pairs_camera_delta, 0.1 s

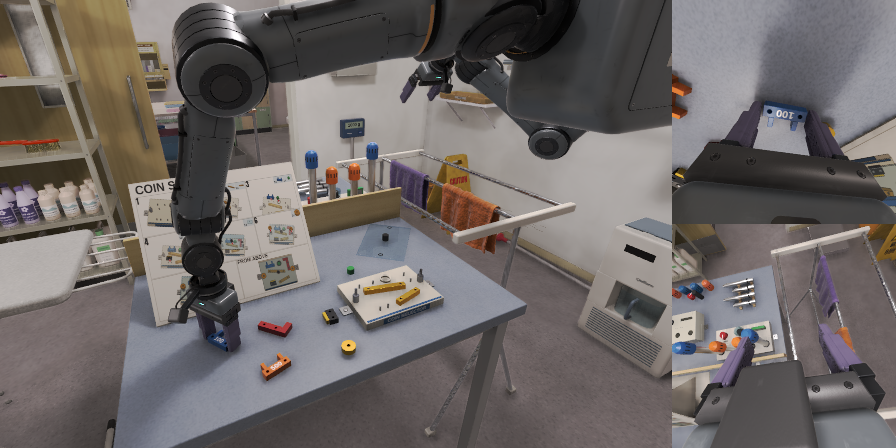R 262 -409 1096, -26 36 89, 92 -19 35, 94. L -242 239 724, 2 89 45, -87 -20 45, 62. Base. Camera 547, -2 -89 -45

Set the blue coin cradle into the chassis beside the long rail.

R: position x=+0 y=+0 z=+0 | L: position x=+0 y=+0 z=+0 rotation rx=+0.0 ry=+0.0 rz=+0.0 grip=-18 | base forward=+0 left=+0 turn_left=+0.0
